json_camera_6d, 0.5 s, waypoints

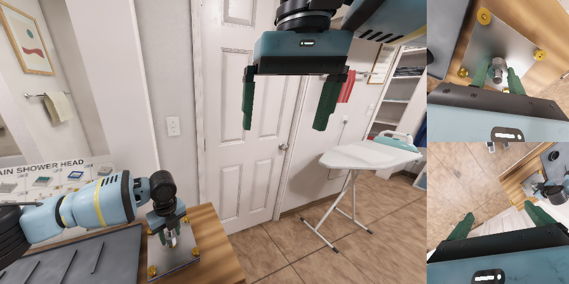R 117 -33 239, 0 93 37, -100 -1 3, 110. L -146 320 486, 0 93 37, 76 -24 60, 41. Base. Camera 544, 0 -93 -36
{"right": {"position": [0.117, -0.033, 0.239], "rotation": [-0.033, 0.366, -0.930, -0.999, -0.014, 0.029], "gripper": 0.110}, "left": {"position": [-0.146, 0.320, 0.486], "rotation": [-0.645, -0.280, 0.711, 0.765, -0.236, 0.600], "gripper": 0.041}, "base": [0.000, 0.000, 0.000]}

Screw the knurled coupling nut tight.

{"right": {"position": [0.117, -0.033, 0.238], "rotation": [-0.032, 0.365, -0.930, -0.999, -0.013, 0.029], "gripper": 0.110}, "left": {"position": [-0.146, 0.319, 0.486], "rotation": [-0.296, -0.349, 0.889, 0.955, -0.109, 0.276], "gripper": 0.031}, "base": [0.000, 0.000, 0.000]}
